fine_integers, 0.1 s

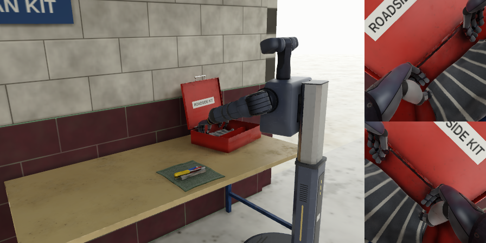R 679 -364 64, 27 4 -96, 95 15 28, 22, tips 15 29 125, 21 64 126, 4 67 126, -13 65 121, -28 67 110. L 689 -160 64, 27 -7 -96, -93 24 -28, 21, tips 15 -29 124, 21 -65 125, 4 -65 126, -13 -64 122, -27 -67 109. Base. Camera -572 1469 697, 65 -72 -25, -75 -66 -4
67911,-36372,6415,19120,22369,3173,2169,1460,2885,12463,2107,6438,12551,396,6669,12640,-1252,6511,12142,-2786,6654,10954,68923,-16031,6422,-18072,23267,-3296,2090,1510,-2879,12442,2102,-6460,12518,392,-6480,12551,-1268,-6439,12195,-2743,-6702,10912,0,0,0

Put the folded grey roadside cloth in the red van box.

67735,-36332,7385,19135,22383,3158,2177,1456,2897,12462,2111,6458,12556,396,6569,12540,-1250,6518,12139,-2784,6660,10952,68751,-15991,7498,-18070,23269,-3294,2120,1539,-2920,12381,2101,-6511,12527,393,-6490,12550,-1266,-6372,12198,-2701,-6654,10959,-4,0,-1
